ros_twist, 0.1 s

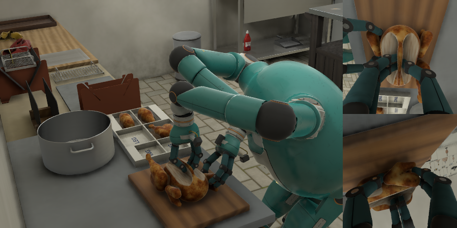R 373 213 63, 66 38 -65, -24 92 30, 57, tips 0 -39 145, 12 33 146, -12 36 146. L 439 204 112, 0 1 -100, 97 24 0, 0, tips 0 6 144, 12 -7 146, -12 -7 146. Base. Camera 682 1290 804, -17 -89 -42, -97 22 -6

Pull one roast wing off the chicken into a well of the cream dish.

right_twist: {linear: {x: -0.012, y: 0.003, z: 0.002}, angular: {x: 0.45, y: 0.10, z: 0.07}}
right_gripper: {position: 0.037}
right_thumb: {thumb_x: 0.000, thumb_y: 0.015, thumb_z: -0.006}
right_index: {index_x: 0.000, index_y: -0.009, index_z: -0.006}
right_middle: {middle_x: 0.000, middle_y: -0.019, middle_z: -0.006}
left_twist: {linear: {x: 0.000, y: 0.000, z: 0.000}, angular: {x: 0.00, y: 0.00, z: 0.00}}
left_gripper: {position: 0.000}
left_thumb: {thumb_x: 0.000, thumb_y: 0.000, thumb_z: 0.000}
left_index: {index_x: 0.000, index_y: 0.000, index_z: 0.000}
left_middle: {middle_x: 0.000, middle_y: 0.000, middle_z: 0.000}
cmd_vel: {linear: {x: 0.000, y: 0.000}, angular: {z: 0.00}}
